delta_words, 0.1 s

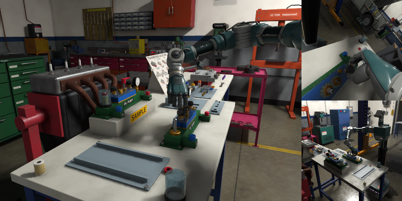R 118 287 813, 1 100 0, 0 0 -100, 19, tips 13 28 124, 25 62 125, 6 63 125, -10 43 56, -22 41 51. Base. Camera 392, 0 28 96, 100 1 0

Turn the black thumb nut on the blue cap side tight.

R up 1 near 1 cw 12 tipleft 1 close 15t505529489i497486494m500487494r500500500l500500500 B500500500
